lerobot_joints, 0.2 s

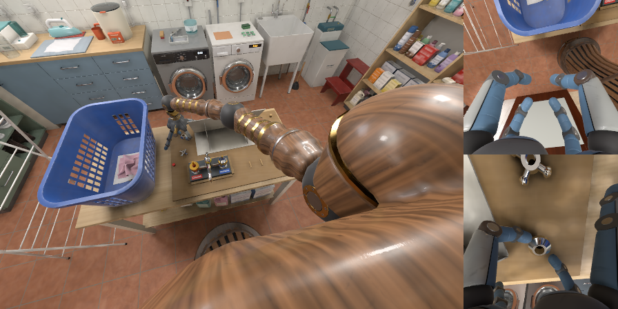R joints 7 64 -82 42 67 -76 13, 838 -51 818, 0 0 -100, 92 38 0, 54, tips 0 -37 167, 143 0 160, 0 36 166, -146 0 157. L joints 102 100 -66 132 114 -100 145, 385 479 1306, 0 0 -100, 34 -94 0, 60, tips 0 40 178, 40 0 178, 0 -40 179, -40 0 178. Torso joints 428. Base. Head -28 58. Camera 97 -29 1658, 46 -25 -85, -47 -88 0
{"right_j1.pos": 7.3, "right_j2.pos": 64.4, "right_j3.pos": -81.9, "right_j4.pos": 41.8, "right_j5.pos": 66.6, "right_j6.pos": -76.0, "right_j7.pos": 13.0, "right_grip.pos": 28, "right_thumb_x.pos": 0.0, "right_thumb_y.pos": -36.9, "right_thumb_z.pos": 167.1, "right_index_x.pos": 143.3, "right_index_y.pos": -0.1, "right_index_z.pos": 160.0, "right_middle_x.pos": 0.0, "right_middle_y.pos": 36.5, "right_middle_z.pos": 166.5, "right_ring_x.pos": -146.1, "right_ring_y.pos": 0.0, "right_ring_z.pos": 157.4, "left_j1.pos": 102.0, "left_j2.pos": 100.3, "left_j3.pos": -66.0, "left_j4.pos": 132.4, "left_j5.pos": 114.0, "left_j6.pos": -99.9, "left_j7.pos": 144.6, "left_grip.pos": 31, "left_thumb_x.pos": 0.0, "left_thumb_y.pos": 39.9, "left_thumb_z.pos": 178.5, "left_index_x.pos": 39.7, "left_index_y.pos": 0.0, "left_index_z.pos": 178.4, "left_middle_x.pos": 0.0, "left_middle_y.pos": -39.5, "left_middle_z.pos": 178.6, "left_ring_x.pos": -39.7, "left_ring_y.pos": 0.0, "left_ring_z.pos": 178.4, "t1.pos": 428.0, "forward.pos": 0.0, "left.pos": 0.0, "turn_left.pos": 0.0, "pan.pos": -28.0, "tilt.pos": 58.2}

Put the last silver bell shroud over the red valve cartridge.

{"right_j1.pos": 7.3, "right_j2.pos": 64.4, "right_j3.pos": -81.9, "right_j4.pos": 41.8, "right_j5.pos": 66.6, "right_j6.pos": -76.0, "right_j7.pos": 13.0, "right_grip.pos": 22, "right_thumb_x.pos": 0.0, "right_thumb_y.pos": -31.9, "right_thumb_z.pos": 163.1, "right_index_x.pos": 146.3, "right_index_y.pos": -0.1, "right_index_z.pos": 157.0, "right_middle_x.pos": 0.0, "right_middle_y.pos": 31.4, "right_middle_z.pos": 163.5, "right_ring_x.pos": -146.1, "right_ring_y.pos": 0.0, "right_ring_z.pos": 157.4, "left_j1.pos": 101.9, "left_j2.pos": 100.3, "left_j3.pos": -66.0, "left_j4.pos": 132.4, "left_j5.pos": 114.0, "left_j6.pos": -99.9, "left_j7.pos": 144.5, "left_grip.pos": 31, "left_thumb_x.pos": 0.0, "left_thumb_y.pos": 40.1, "left_thumb_z.pos": 178.5, "left_index_x.pos": 40.1, "left_index_y.pos": 0.0, "left_index_z.pos": 178.5, "left_middle_x.pos": 0.0, "left_middle_y.pos": -40.1, "left_middle_z.pos": 178.4, "left_ring_x.pos": -40.1, "left_ring_y.pos": 0.0, "left_ring_z.pos": 178.5, "t1.pos": 428.0, "forward.pos": -0.1, "left.pos": -0.1, "turn_left.pos": 0.0, "pan.pos": -28.0, "tilt.pos": 58.2}
